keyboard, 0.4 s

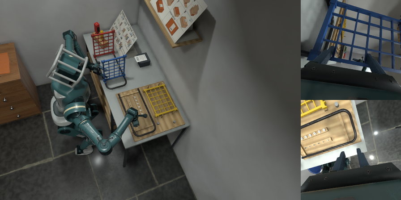R 110 1608 709, 17 98 5, 30 0 -95, 36. L -169 1731 1246, 90 0 -44, -1 -100 -1, 99. Base. Camera 1854, 12 86 50, 99 -14 0

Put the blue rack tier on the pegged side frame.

L> f1 z11
